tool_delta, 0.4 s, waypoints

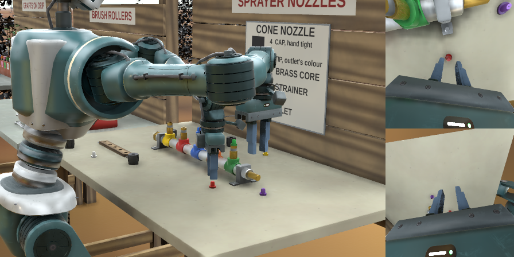R 156 330 1309, 0 100 1, -79 0 -62, 28. L 56 456 1516, 0 100 -1, 14 -1 -99, 28. Base. Camera 499, 0 21 98, 100 0 0

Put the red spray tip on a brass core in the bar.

R500500500500500500500 L500496521 B500500500
